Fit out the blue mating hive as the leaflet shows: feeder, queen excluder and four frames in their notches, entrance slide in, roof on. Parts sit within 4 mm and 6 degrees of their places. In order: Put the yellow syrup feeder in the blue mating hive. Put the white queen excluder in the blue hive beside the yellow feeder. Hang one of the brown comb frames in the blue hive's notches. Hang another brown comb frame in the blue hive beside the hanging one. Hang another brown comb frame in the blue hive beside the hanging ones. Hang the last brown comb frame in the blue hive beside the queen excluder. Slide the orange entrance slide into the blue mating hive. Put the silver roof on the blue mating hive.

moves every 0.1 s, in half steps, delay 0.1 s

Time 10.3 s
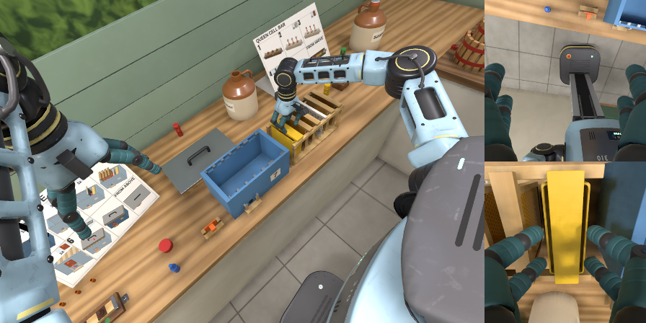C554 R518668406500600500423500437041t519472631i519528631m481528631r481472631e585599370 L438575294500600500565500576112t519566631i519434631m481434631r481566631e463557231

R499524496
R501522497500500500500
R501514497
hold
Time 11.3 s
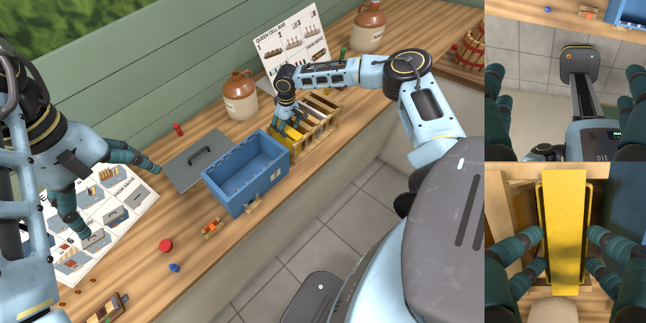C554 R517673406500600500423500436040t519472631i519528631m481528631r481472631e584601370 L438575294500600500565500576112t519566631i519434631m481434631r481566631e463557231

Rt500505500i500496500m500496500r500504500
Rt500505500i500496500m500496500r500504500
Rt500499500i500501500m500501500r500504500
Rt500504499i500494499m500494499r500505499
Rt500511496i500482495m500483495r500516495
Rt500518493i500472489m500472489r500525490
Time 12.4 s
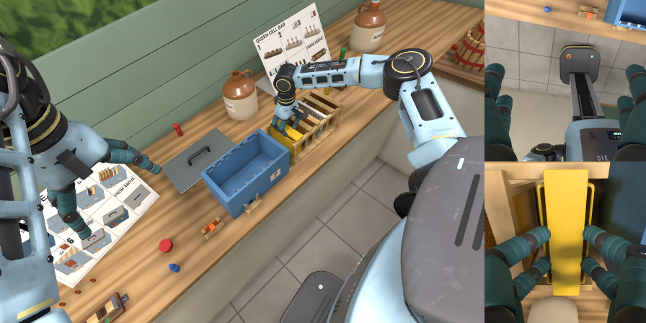C554 R517672406500600500423500436029t519479630i519524631m481524631r481477631e584600370 L438575294500600500565500576112t519566631i519434631m481434631r481566631e463557231

R499382496e505464492
R499360496e501456490
R497348492e491450489
R492344488e478446488
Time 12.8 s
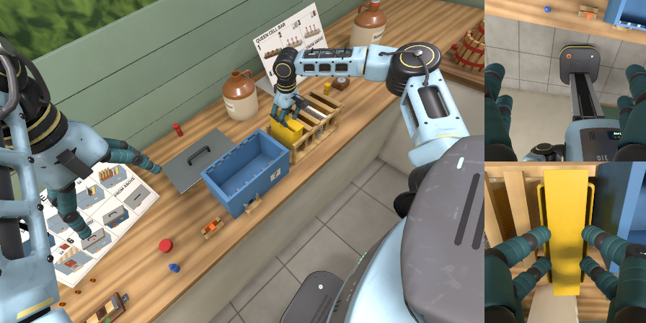C554 R517657406500600500423500436028t519479630i519523631m481523631r481478631e585596370 L438575294500600500565500576112t519566631i519434631m481434631r481566631e463557231

R470362469
R442396444
R414436420
R398466406
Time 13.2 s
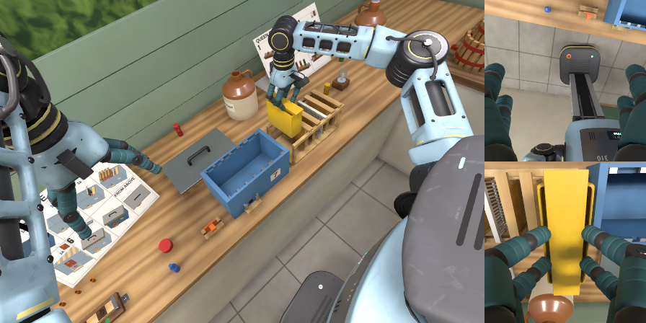C554 R514636403500600500423500436028t519479630i519523631m481523631r481478631e582588368 L438575294500600500565500576112t519566631i519434631m481434631r481566631e463557231

R402494408e427482488
R419516424e440490489
R445530445
R469538467
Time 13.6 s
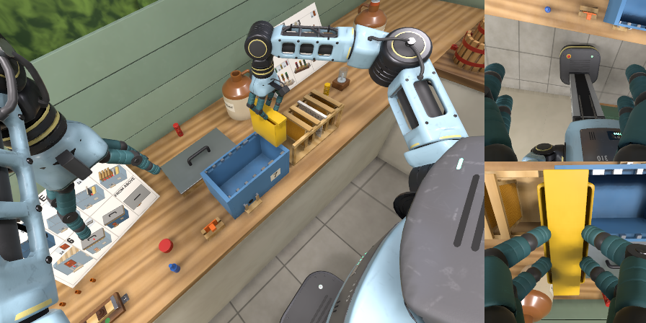C554 R499633389501600500423501436028t519479630i519523631m481523631r481478631e571585366 L438575294500600500565500576112t519566631i519434631m481434631r481566631e463557231

R486534483
R495522492
hold
hold
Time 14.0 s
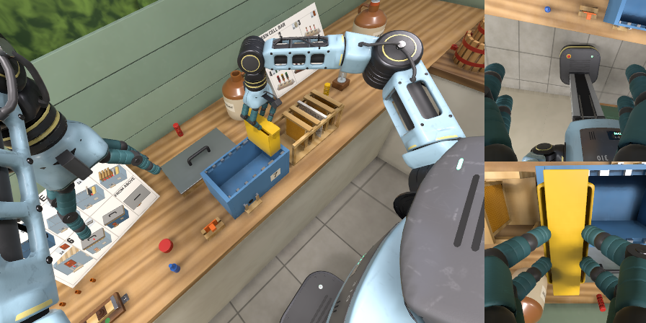C554 R495638386500600500423500436028t519479630i519523631m481523631r481478631e569586366 L438575294500600500565500576112t519566631i519434631m481434631r481566631e463557231

R501500497
hold
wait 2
R503508498
R503522498500498500500
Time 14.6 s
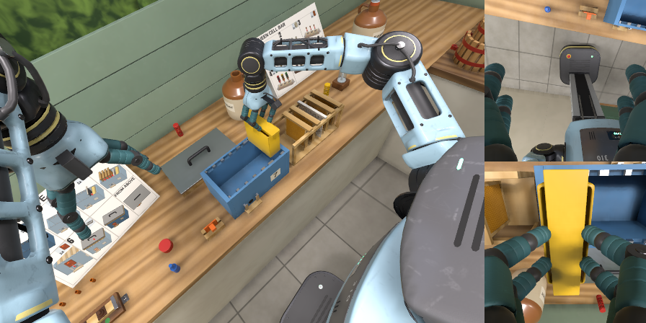C554 R494639386500600500423500436028t519479630i519523631m481523631r481478631e569586366 L438575294500600500565500576112t519566631i519434631m481434631r481566631e463557231

R503546498
R502566499
R502588499e497530509
R501600497e494532509
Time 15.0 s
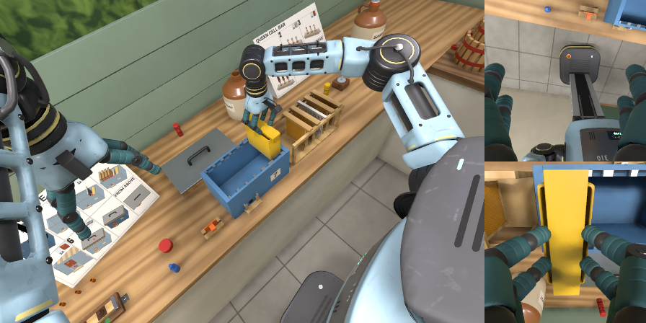C554 R495645386500600500424500435028t519479630i519523631m481523631r481478631e569589367 L438575294500600500565500576112t519566631i519434631m481434631r481566631e463557231

R502600496e493530507
R502590496
R502568496
R502550496
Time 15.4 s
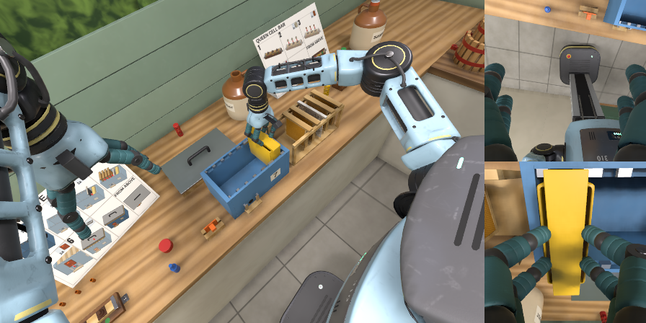C554 R494660386500600500424500435028t519479630i519523631m481523631r481478631e568593368 L438575294500600500565500576112t519566631i519434631m481434631r481566631e463557231

R501530497
hold
R501504497
hold
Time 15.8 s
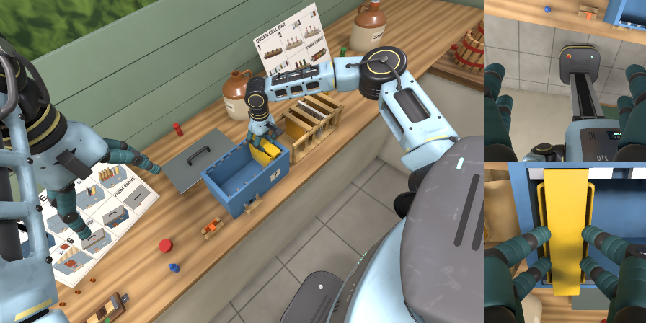C554 R495667386500600500424500435028t519479630i519523631m481523631r481478631e568596369 L438575294500600500565500576112t519566631i519434631m481434631r481566631e463557231

hold
R502504496
R502510499501502502500
R502516499
R502518499
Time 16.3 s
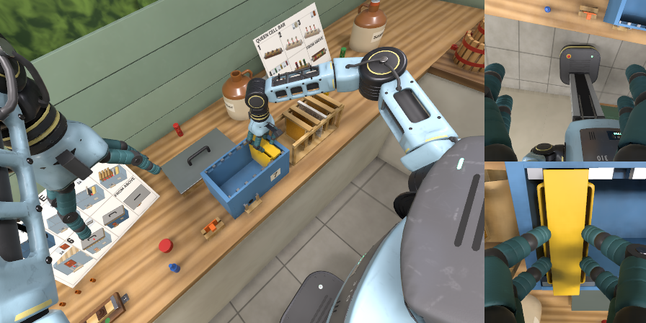C554 R495668386500600500424500435028t519479630i519523631m481523631r481478631e568596369 L438575294500600500565500576112t519566631i519434631m481434631r481566631e463557231

R501518497
R501516497
R501512497
hold
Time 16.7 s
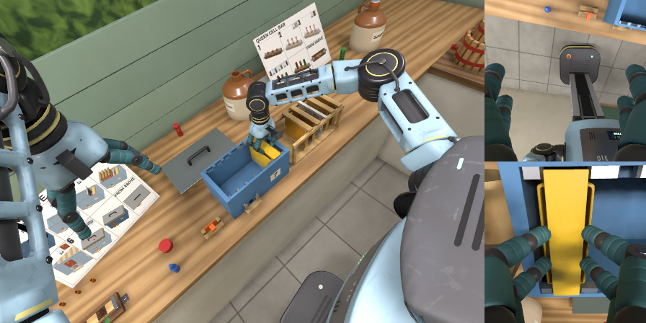C554 R494671386500600500423500436028t519479630i519523631m481523631r481478631e568598369 L438575294500600500565500576112t519566631i519434631m481434631r481566631e463557231

hold
R502498496
hold
hold
R501498497t500513496i500479492m500478492r500522492
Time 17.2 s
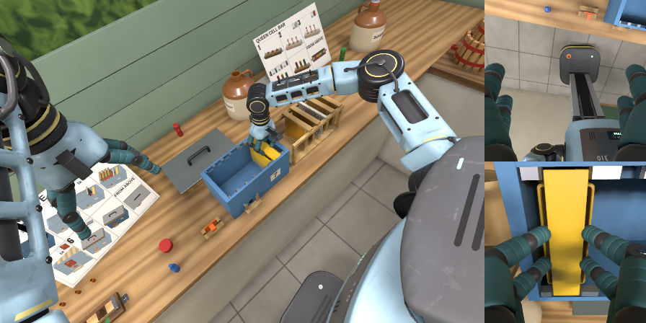C554 R495672386500600500423500436028t519479630i519523631m481523631r481477631e568598369 L438575294500600500565500576112t519566631i519434631m481434631r481566631e463557231

Rt500505499i500492498m500492498r500508498
R499498496t500499500i500501500m500501500r500499500
R499494496t500497500i500503500m500503500r500497500
R499478496i500503500m500503500r500497500
R502460499
R514434507i500501500r500498500
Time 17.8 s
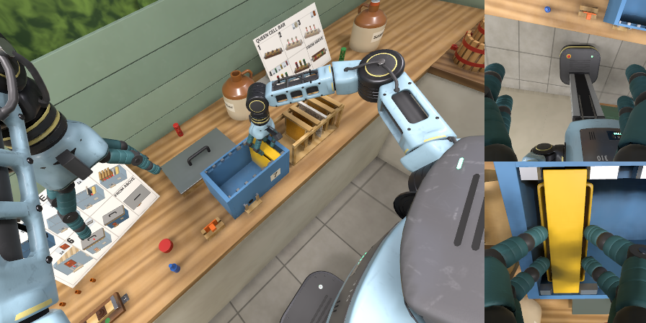C554 R494670386500600500423500436034t519476630i519526631m481526631r481475631e568598369 L438575294500600500565500576112t519566631i519434631m481434631r481566631e463557231

R530420524t500498500e525472498
R558432546e546478501
R582454568t500498501e560492504
R602478584e568506506
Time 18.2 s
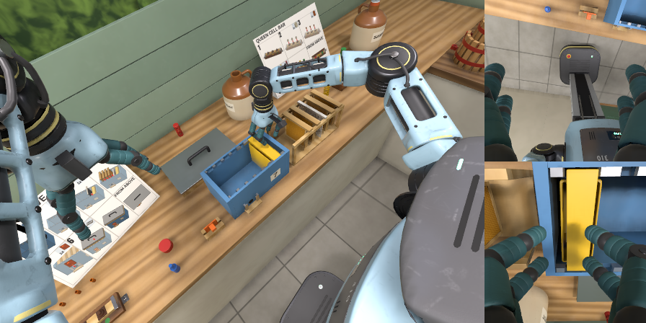C554 R499660390499600500423500436036t519474630i519527631m481527631r481473631e572594369 L438575294500600500565500576112t519566631i519434631m481434631r481566631e463557231

R611492590e567510504
R613498593
R615500592
R613500593
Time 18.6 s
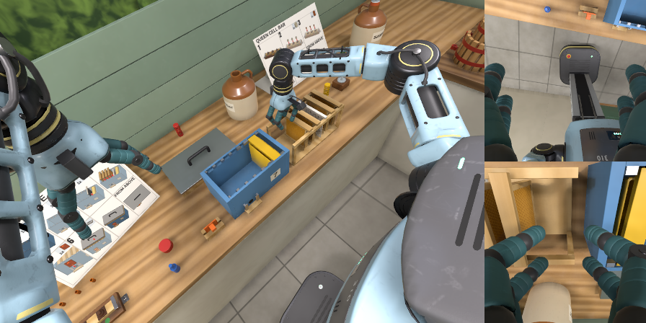C554 R516658404499600500423499436037t519473631i519527631m481527631r481473631e584595370 L438575294500600500565500576112t519566631i519434631m481434631r481566631e463557231

R612500592
R612500592
R607502588
R591512574e508510502
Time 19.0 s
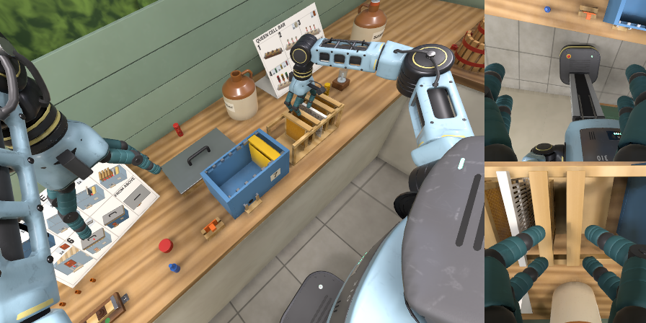C554 R533658419499600500423499436037t519473631i519527631m481527631r481473631e592599369 L438575294500600500565500576112t519566631i519434631m481434631r481566631e463557231

R572522556e501506502
R546530534e497506502
R525532517
R512524507
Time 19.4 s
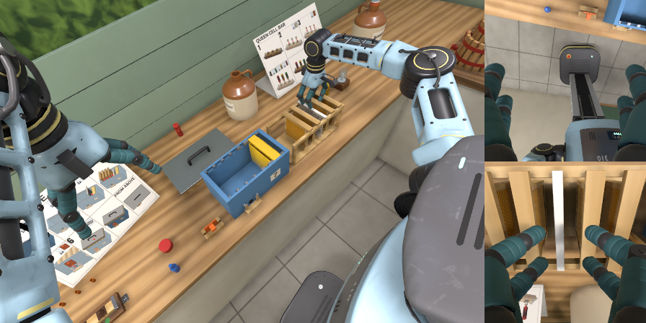C554 R544662428499600499423499436037t519473631i519527631m481527631r481473631e594600369 L438575294500600500565500576112t519566631i519434631m481434631r481566631e463557231

hold
hold
hold
hold
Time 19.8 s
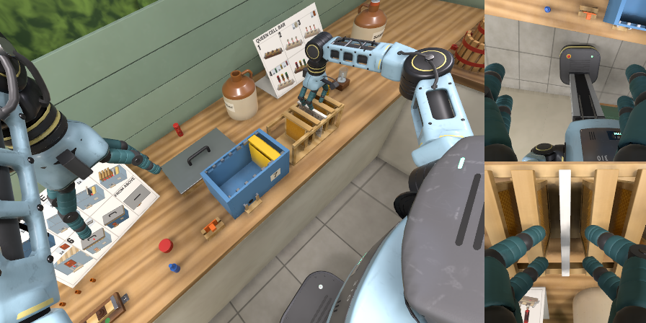C554 R545665429500600500423500436037t519473631i519527631m481527631r481473631e594601369 L438575294500600500565500576112t519566631i519434631m481434631r481566631e463557231

R501506497t500505500i500495500m500495500r500505500
R499512496
R499518496t500505500i500495500m500495500r500505500
R499520496t500505500i500495500m500495500r500505500
R501520497t500502499i500497499m500497499r500503499
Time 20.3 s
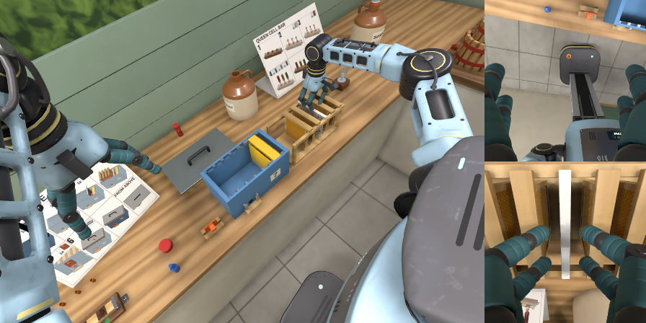C554 R545666429500600500423500436028t519478631i519522631m481522631r481477631e593602369 L438575294500600500565500576112t519566631i519434631m481434631r481566631e463557231

R501522497t500508497i500488496m500488496r500512496
R502522496t500503499i500496499m500495499r500505499
R501522494t500508498i500488497m500488497r500512497
R499520496t500497502i500504502m500504502r500496502
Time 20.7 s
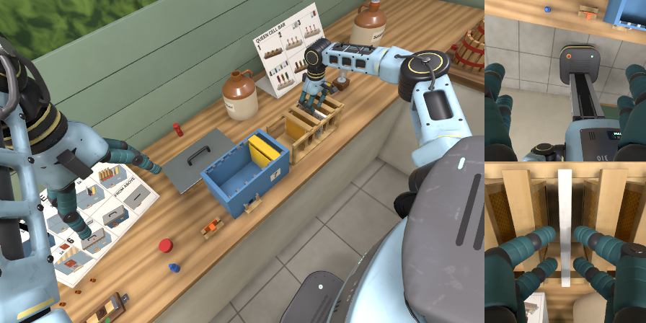C554 R545670429500600500423500436014t519484629i519515629m481514629r481485629e593603370 L438575294500600500565500576112t519566631i519434631m481434631r481566631e463557231

R499518496t500497502i500504502
R499512496499500498500
hold
R501502497
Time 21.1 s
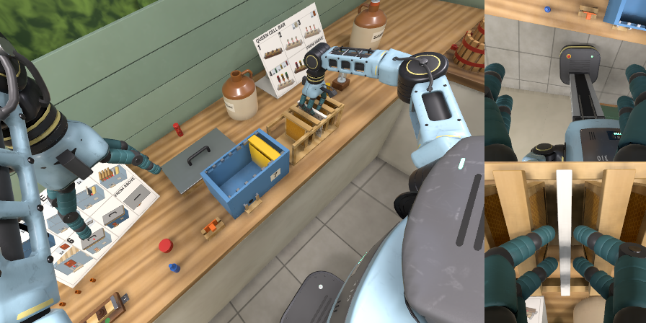C554 R545673429500600500423500436018t519482631i519517631m481517631r481483631e593604370 L438575294500600500565500576112t519566631i519434631m481434631r481566631e463557231

hold
hold
hold
Rt500506499i500495500m500495500r500504500
hold
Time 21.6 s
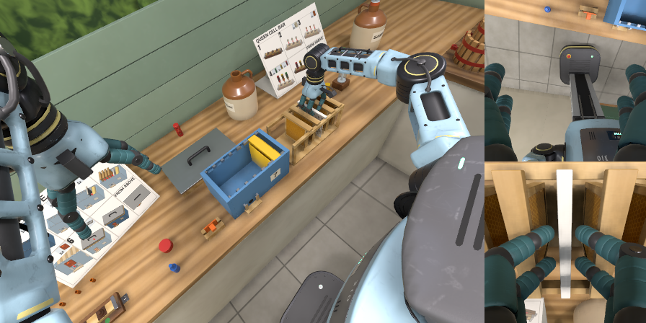C554 R545674429500600500423500436019t519482631i519517631m481518631r481482631e592604370 L438575294500600500565500576112t519566631i519434631m481434631r481566631e463557231

Rt500506500r500505500
Rt500504500i500495500m500495500r500505500
Rt500499500i500499500m500495500r500504500
Ri500501500m500500501r500505500
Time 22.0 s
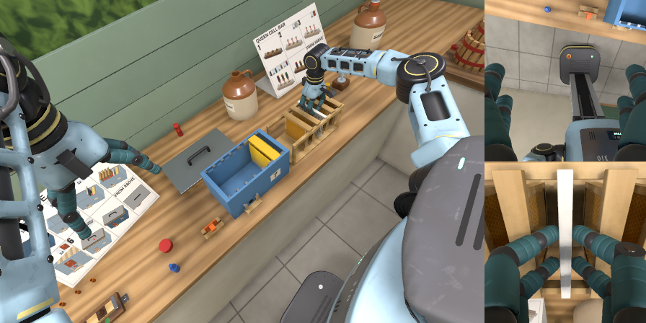C554 R545674429500600500423500436010t519487631i519513631m481513631r481487631e592604370 L438575294500600500565500576112t519566631i519434631m481434631r481566631e463557231

Rt500504498i500495498m500496498r500504498
Rt500511496i500486494m500487494r500513494
Rt500515494i500478490m500479489r500520490
Rt500515494i500477489m500477489r500521489
R499490496m500478489
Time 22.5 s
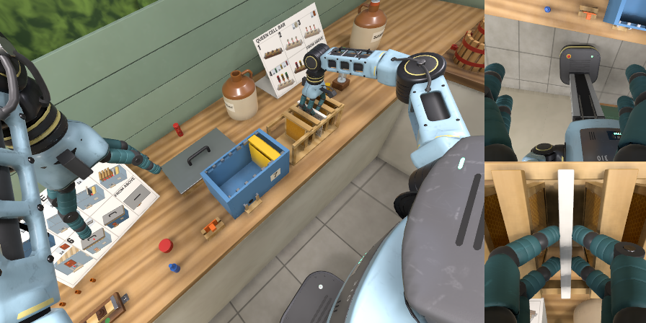C554 R545674429500600500423500436007t519489630i519512631m481512631r481489631e592604370 L438575294500600500565500576112t519566631i519434631m481434631r481566631e463557231

R499476496
R499450496
R501420497
R501392497
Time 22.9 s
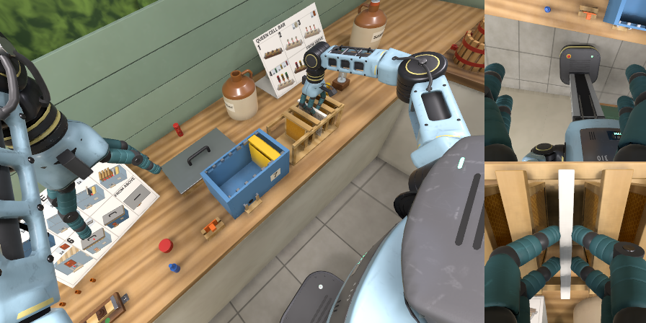C554 R545671429500600499423500436006t519490630i519512631m481511631r481489630e593603370 L438575294500600500565500576112t519566631i519434631m481434631r481566631e463557231

R502372496e495462496
R501360494e488456496
R499352496e478448493
R486358485
